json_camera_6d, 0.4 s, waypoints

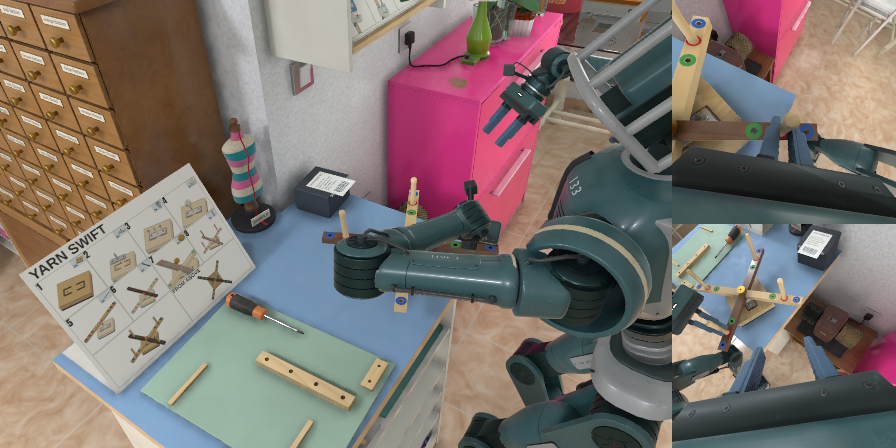R 386 -217 1275, -58 72 39, -24 -61 75, 55. L 317 30 1204, 28 18 94, 93 18 -31, 12. Base. Camera 909, -6 -77 -64
{"right": {"position": [0.386, -0.217, 1.275], "rotation": [-0.781, -0.340, -0.524, -0.241, -0.610, 0.755], "gripper": 0.055}, "left": {"position": [0.317, 0.030, 1.204], "rotation": [0.227, -0.966, 0.121, 0.933, 0.181, -0.311], "gripper": 0.012}, "base": [0.000, 0.000, 0.000]}

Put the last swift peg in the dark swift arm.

{"right": {"position": [0.385, -0.217, 1.275], "rotation": [-0.781, -0.340, -0.524, -0.241, -0.610, 0.755], "gripper": 0.055}, "left": {"position": [0.316, 0.032, 1.206], "rotation": [0.228, -0.966, 0.121, 0.934, 0.181, -0.309], "gripper": 0.000}, "base": [0.000, 0.000, 0.000]}
